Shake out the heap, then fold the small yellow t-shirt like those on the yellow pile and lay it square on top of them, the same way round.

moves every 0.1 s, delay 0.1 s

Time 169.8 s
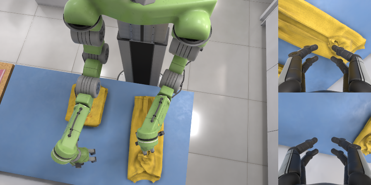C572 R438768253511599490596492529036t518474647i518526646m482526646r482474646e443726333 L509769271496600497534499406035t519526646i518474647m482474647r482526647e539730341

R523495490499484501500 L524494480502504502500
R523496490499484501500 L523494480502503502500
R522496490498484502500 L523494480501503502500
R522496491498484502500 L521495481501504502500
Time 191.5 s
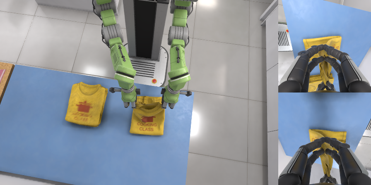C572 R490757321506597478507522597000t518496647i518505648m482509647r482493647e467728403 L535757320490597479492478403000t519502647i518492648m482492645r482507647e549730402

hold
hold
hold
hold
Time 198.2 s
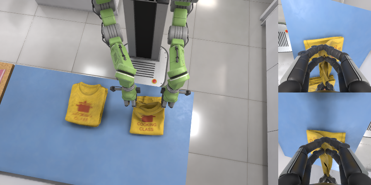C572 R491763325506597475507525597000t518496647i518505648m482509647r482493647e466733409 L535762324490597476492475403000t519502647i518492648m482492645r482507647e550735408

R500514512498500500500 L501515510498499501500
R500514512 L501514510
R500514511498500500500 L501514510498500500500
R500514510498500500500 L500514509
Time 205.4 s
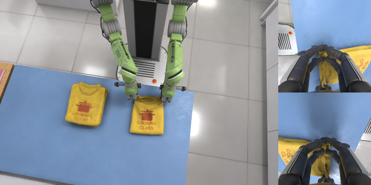C572 R491790341505598481507519598000t518496647i518505648m482509647r482493647e463745424 L537790338492598482493482402000t519502647i518492648m482492645r482507647e552746423

R499500501
R499500501 L500500501501500500500
hold
hold
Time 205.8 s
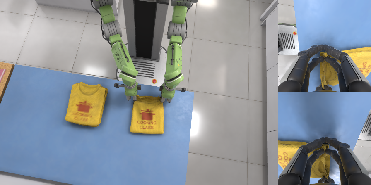C572 R491791341505599486508514599000t518496647i518505648m482509647r482493647e464744422 L538791338493599487493486401000t519502647i518492648m482492645r482507647e551746422

L500499501
Ri500463475
Rt500518489i500470481m500473484r500527484 Lt499483489i500528482m500524486r500472483
Rt500497497i500495494m500495495r500504495 Lt499505497i500505494m500502497r500496495
Rt500481500i500521499m500518500r500480500 Lt500521500i500481499m500481501r500519499
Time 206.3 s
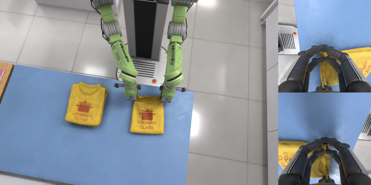C572 R491791341505599486508514599000t518496647i518505648m482509647r482493647e464744422 L538791338493599487493486401000t519502647i518493647m482492645r482508647e551746421

R500499502500500501500t500476500i500528499m500525500r500474500 L501499501t500525500i500474500m500475501r500526499
Rt500476501m500527501r500471501 Lt500524501m500474502r500529501
Rm500514500r500485500 L500499501t500514500m500486501r500516501
R500499500501499500500m500504500r500495500 L500498501501500499500m500495500r500505500
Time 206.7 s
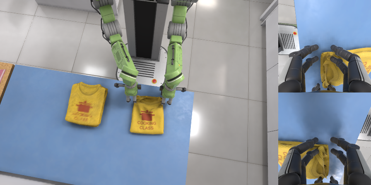C572 R491791342504599486508514599044t518470647i518530647m482532646r482468647e464744422 L538791338493599487493486401043t518529647i518470647m482469646r482532646e551746421

R500498500502499500500r500501500
R499497500502500500500 L499498500502500499500m500501500r500499500
R499498501502501501500 L499498500
R500498500502500500500 L499497500502500500500
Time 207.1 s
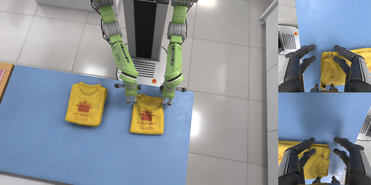C572 R491790341504599488507511599050t518467647i518533647m482533647r482466647e464743420 L538790338495599489492489401049t518533647i518467647m482467646r482533646e551745420

R500497500502500500500 L500497500503500500500
R500497500502500500500 L500497500503500499500
R500498500502500500500 L500497500502500499500
R499498500503500501500 L499498501502500499500
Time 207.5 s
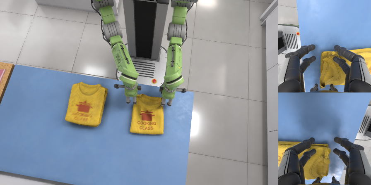C572 R491789341503600492507508599050t518467647i518533647m482533647r482467647e465742418 L538789338496600493492492401050t518533647i518467647m482467647r482533646e551743417

R500497501 L499497500502500499500
R500497501501500500500
hold
hold
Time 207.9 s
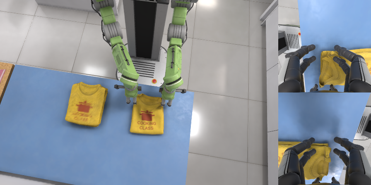C572 R491789341503600494507505600050t518467647i518533647m482533647r482467647e465741417 L538788338497600495492495400050t518533647i518467647m482467647r482533646e550742416

hold
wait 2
R501499499500500501500 L499499498500500499500
R502499497500501502500 L497499496
R503499496500501502500 L496499495500500498500
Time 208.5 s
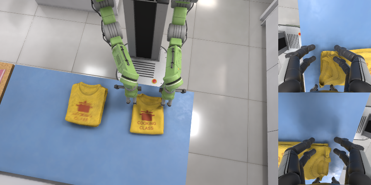C572 R491788341502600495507505600050t518467647i518533647m482533647r482467647e466740415 L537788337497600495492495400050t518533647i518467647m482467647r482533646e550742415

R503499496500500502500 L497499494500500498500
R501501498500500501500 L498501496
R500504499 L499504499
R500506500 L499506501
